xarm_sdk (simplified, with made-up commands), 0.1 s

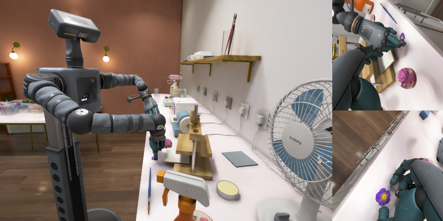R 461 2 8, 10 -5 -99, -43 90 -8, 26, tips 16 19 106, 16 75 107, 6 44 74, -10 40 66, -22 39 60. L 399 171 118, 48 16 -86, -33 95 -1, 96, tips 16 27 114, 21 -121 115, 4 -121 116, -12 -122 112, -28 -116 93. Camera 705 -624 412, -29 92 -26, 95 30 3
right.set_servo_cartesian([461.3, 1.9, 8.3, -175.2, 3.7, -153.8])
right.set_gripper_position(230)
right.move_thumb(16.4, 18.6, 106.4)
right.move_index(16.4, 75.4, 107.2)
right.move_middle(6.0, 43.9, 73.9)
right.move_ring(-10.1, 40.0, 66.1)
right.move_little(-21.7, 39.5, 59.6)
left.set_servo_cartesian([398.6, 171.4, 118.4, -179.7, 30.2, -160.8])
left.set_gripper_position(850)
left.move_thumb(15.5, 27.3, 114.4)
left.move_index(21.4, -121.3, 114.7)
left.move_middle(4.2, -121.0, 116.0)
left.move_ring(-12.5, -121.8, 112.2)
left.move_little(-28.1, -116.2, 93.1)

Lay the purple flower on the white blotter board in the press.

right.set_servo_cartesian([461.4, 2.1, -0.2, -175.1, 3.7, -153.9])
right.set_gripper_position(231)
right.move_thumb(16.3, 18.5, 106.4)
right.move_index(16.5, 75.5, 107.2)
right.move_middle(5.8, 44.0, 73.6)
right.move_little(-21.1, 39.3, 58.9)
left.move_thumb(15.4, 27.4, 114.4)
left.move_middle(4.3, -121.1, 116.2)
left.move_ring(-12.4, -122.1, 112.4)
left.move_little(-28.4, -117.6, 91.7)
